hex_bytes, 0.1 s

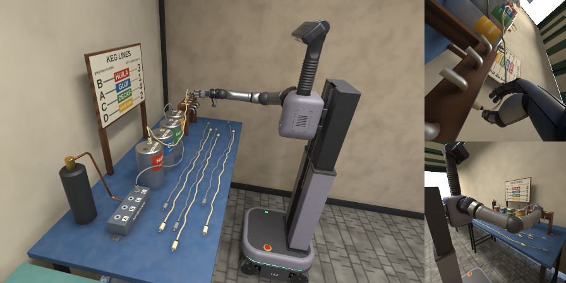R -107 481 1512, -93 11 35, -37 -26 -89, 25, tips 12 21 104, 19 58 105, 5 58 106, -9 34 55. Base. Camera 726, 3 48 88, 100 -5 0

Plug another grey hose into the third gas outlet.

7AA817793800800800B27800800800800800800800800800800800800800800800
